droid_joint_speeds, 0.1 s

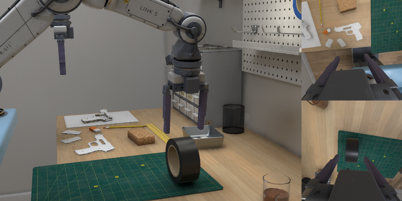R joints -1 40 73 9 67 83, 798 -138 153, -1 14 -99, -100 -9 0, 80. L joints 16 -13 123 0 70 -16, 518 254 266, 0 0 -100, 0 -100 0, 80. Torso joints 598. Camera 505 -1028 409, 23 95 -20, 97 -23 -2

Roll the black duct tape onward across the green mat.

[-0.02, 0.08, 0.09, 0.00, -0.18, 0.00, 0.08, 0.00, 0.00, 0.00, 0.00, 0.00, 0.00, 0.00, 0.000]
